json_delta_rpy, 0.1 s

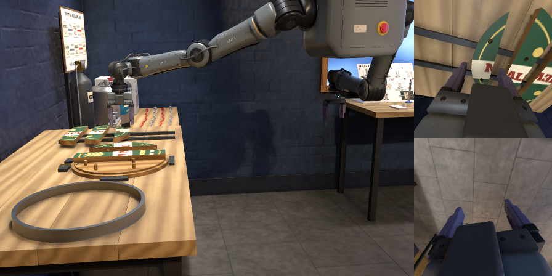R 529 -365 805, 0 0 -100, 0 -100 0, 94. L 443 752 890, 0 0 -100, 23 97 0, 72. Base. Camera -1213 1019 1208, 91 -35 -23, -36 -93 -2

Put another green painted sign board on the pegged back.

{"left": {"position": {"x": 0.6, "y": -1.2, "z": -10.0}, "rotation": {"roll": -0.5, "pitch": 0.2, "yaw": 0.5}}}
